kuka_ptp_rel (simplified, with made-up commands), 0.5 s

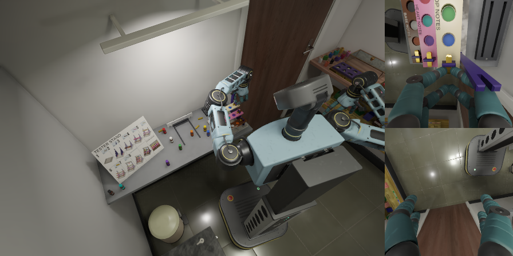R joints 108 134 -83 139 -83 112 97, 193 -453 214, 0 1 -100, 2 100 1, 112, tips 19 -66 131, 19 66 131, -19 66 131, -19 -66 131. L joints 98 -4 -105 56 -75 83 70, 521 -50 136, -1 2 -100, 98 21 -1, 4, tips 19 9 130, 19 -10 130, -19 -5 128, -19 5 128. Torso joints 662. Base. Camera -241 421 1061, 58 -11 -81, -29 -95 -8

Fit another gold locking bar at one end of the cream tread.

L: GRIP(12.0)
L: SET_thumb({thumb_x 0.0, thumb_y 15.3, thumb_z 5.3})
L: SET_index({index_x 0.0, index_y -22.1, index_z 9.7})
L: SET_middle({middle_x 0.0, middle_y -17.5, middle_z 7.7})
L: SET_ring({ring_x 0.0, ring_y 17.1, ring_z 7.8})
